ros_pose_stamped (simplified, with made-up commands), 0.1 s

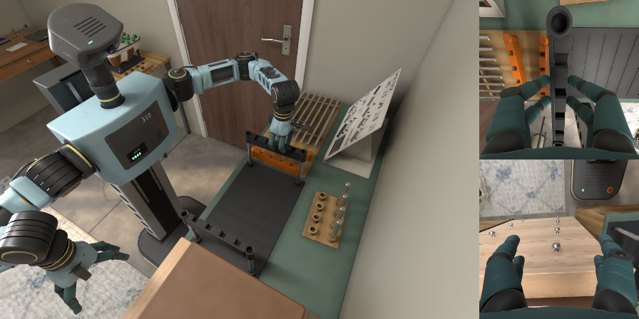R 302 -341 255, 0 0 -100, 0 100 0, 112, tips 19 -66 131, 19 66 131, -19 66 131, -19 -66 131. L 451 300 197, 0 1 -100, 5 -100 -1, 24, tips 19 20 130, 19 -21 131, -19 -21 131, -19 19 131. Base. Camera 707 -274 835, -41 52 -75, 83 55 -7
right_pose: {position: {x: 0.3018, y: -0.3408, z: 0.2547}, orientation: {x: 0.000, y: -1.000, z: 0.000, w: 0.001}}
right_gripper: {position: 0.1117}
right_thumb: {thumb_x: 0.0186, thumb_y: -0.0659, thumb_z: 0.1311}
right_index: {index_x: 0.0186, index_y: 0.0658, index_z: 0.1312}
right_middle: {middle_x: -0.0186, middle_y: 0.0658, middle_z: 0.1312}
right_ring: {ring_x: -0.0186, ring_y: -0.0657, ring_z: 0.1312}
left_pose: {position: {x: 0.4513, y: 0.2998, z: 0.1971}, orientation: {x: -1.000, y: -0.027, z: 0.002, w: 0.005}}
left_gripper: {position: 0.0240}
left_thumb: {thumb_x: 0.0187, thumb_y: 0.0196, thumb_z: 0.1301}
left_index: {index_x: 0.0186, index_y: -0.0206, index_z: 0.1313}
left_middle: {middle_x: -0.0186, middle_y: -0.0207, middle_z: 0.1310}
left_ring: {ring_x: -0.0186, ring_y: 0.0194, ring_z: 0.1306}
base: {forward: 0.0000, left: 0.0000, turn_left: 0.000}

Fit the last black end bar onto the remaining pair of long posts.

right_pose: {position: {x: 0.3018, y: -0.3407, z: 0.2547}, orientation: {x: 0.000, y: -1.000, z: 0.001, w: 0.000}}
right_thumb: {thumb_x: 0.0186, thumb_y: -0.0658, thumb_z: 0.1312}
right_index: {index_x: 0.0186, index_y: 0.0657, index_z: 0.1312}
right_middle: {middle_x: -0.0186, middle_y: 0.0657, middle_z: 0.1312}
left_pose: {position: {x: 0.4512, y: 0.3000, z: 0.1982}, orientation: {x: -1.000, y: -0.027, z: 0.002, w: 0.005}}
left_gripper: {position: 0.0269}
left_thumb: {thumb_x: 0.0187, thumb_y: 0.0206, thumb_z: 0.1305}
left_index: {index_x: 0.0186, index_y: -0.0220, index_z: 0.1313}
left_middle: {middle_x: -0.0186, middle_y: -0.0216, middle_z: 0.1310}
left_ring: {ring_x: -0.0186, ring_y: 0.0216, ring_z: 0.1306}
base: {forward: 0.0001, left: -0.0001, turn_left: 0.000}
